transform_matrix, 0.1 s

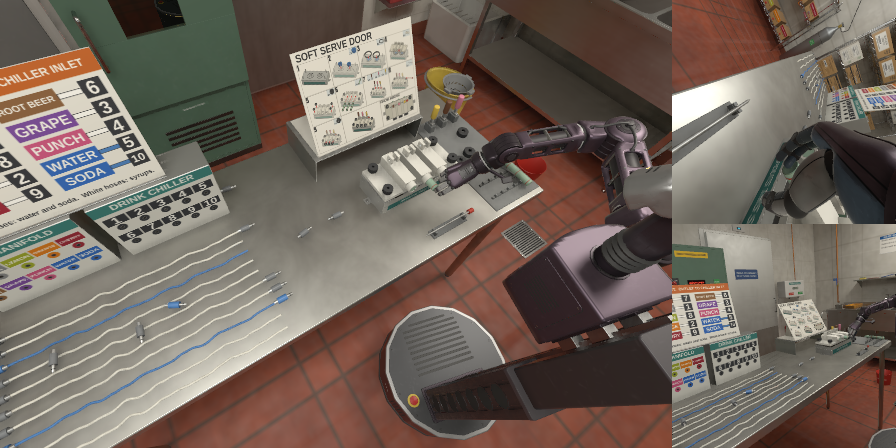R 443 29 922, 35 10 -93, -26 96 0, 35, tips 12 16 104, 20 63 106, 6 63 105, -8 34 55, -18 33 49. Base. Camera -32 552 1703, 48 -18 -86, -29 -96 4
matrix: -0.899 -0.265 0.349 0.443 -0.246 0.964 0.098 0.029 -0.363 0.002 -0.932 0.922; gripper: 0.035; thumb: 0.012 0.016 0.104; index: 0.020 0.063 0.106; middle: 0.006 0.063 0.105; ring: -0.008 0.034 0.055; little: -0.018 0.033 0.049
base: 0.000 0.000 0.000

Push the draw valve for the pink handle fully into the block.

matrix: -0.898 -0.263 0.353 0.465 -0.245 0.965 0.098 0.034 -0.366 0.002 -0.931 0.923; middle: 0.005 0.064 0.106; little: -0.018 0.034 0.049
